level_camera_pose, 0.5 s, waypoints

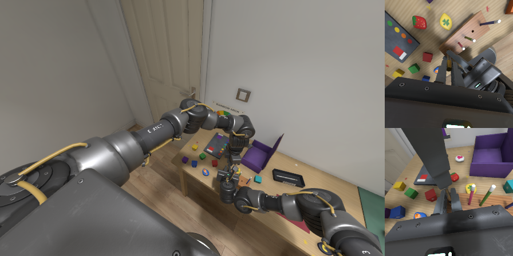R 214 721 383, 26 50 82, 95 0 -30, 11. L 214 660 384, 0 100 0, 3 0 -100, 12. Base. Camera 828, 0 70 71, 100 0 0
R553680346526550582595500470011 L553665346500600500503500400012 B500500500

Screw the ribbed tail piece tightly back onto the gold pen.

R553680346526550582595500470006 L553665346501600500411501455007
